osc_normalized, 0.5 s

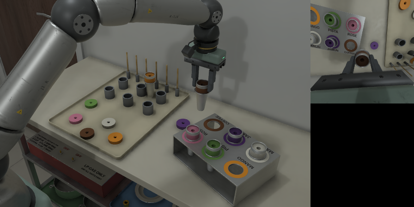R 618 -241 206, 0 0 -100, 0 100 0, 41. Base. Camera -154 -628 735, 66 49 -57, 58 -81 -2

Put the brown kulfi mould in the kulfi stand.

[-0.070, -0.309, -0.106, 0.000, 0.000, 0.000, 0.43, 0.000, 0.000, 0.000]
